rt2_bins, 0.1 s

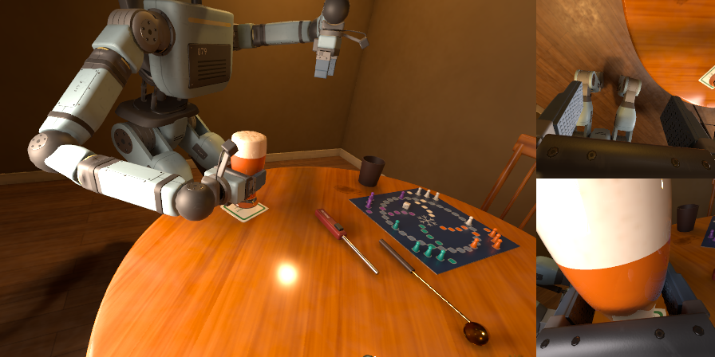R 516 -435 104, 16 99 -1, 99 -16 0, 74. L 588 -54 321, 0 0 -100, 0 -100 0, 94. Camera 774 -985 409, -31 83 -46, 92 39 9

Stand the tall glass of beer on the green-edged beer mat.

0 128 128 128 128 128 128 81 128 128 128 128 128 128 0
